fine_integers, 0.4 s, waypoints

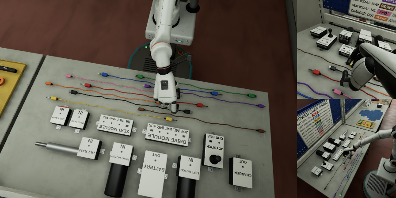R 617 141 930, -1 40 -92, 100 1 -1, 12, tips 24 42 154, 25 89 156, 9 61 105, -14 58 93, -30 56 84. Base. Camera 968 47 1790, -37 -6 -93, -18 98 1
61666,14061,92976,-19789,-20037,-4068,1200,2421,4184,15408,2488,8886,15562,883,6141,10460,-1411,5755,9292,-2998,5564,8391,0,0,0

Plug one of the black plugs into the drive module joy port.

62916,17120,89650,-19678,-19872,-4440,1275,2396,4227,15473,2415,9129,15694,881,6145,10548,-1394,5659,9367,-3041,5567,8496,0,17,-3
